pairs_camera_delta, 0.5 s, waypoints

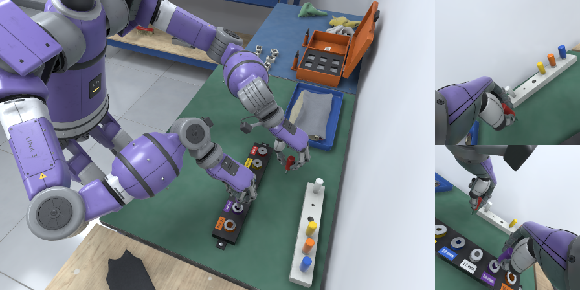R 53 126 762, 6 70 71, 92 24 -32, 12, tips 15 35 124, 23 62 125, 6 60 125, -10 43 56. L 196 50 826, 7 70 71, -92 -24 32, 12, tips 15 -35 123, 23 -60 125, 7 -63 125, -10 -42 56. Base. Camera 731, 0 -68 -73

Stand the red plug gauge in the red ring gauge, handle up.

R: position x=+0 y=+0 z=+0 grip=-12 thumb thumb_x=+1 thumb_y=+11 thumb_z=-4 index index_x=-1 index_y=-8 index_z=-3 middle middle_x=+0 middle_y=-5 middle_z=-2 ring ring_x=+0 ring_y=-1 ring_z=+1 | L: position x=-36 y=-54 z=+50 rotation rx=+0.2 ry=-0.2 rz=+0.2 grip=-12 thumb thumb_x=+1 thumb_y=-10 thumb_z=-3 index index_x=-1 index_y=+4 index_z=-1 middle middle_x=+0 middle_y=+7 middle_z=-3 ring ring_x=+0 ring_y=+0 ring_z=+0 | base forward=+0 left=+0 turn_left=+0.0
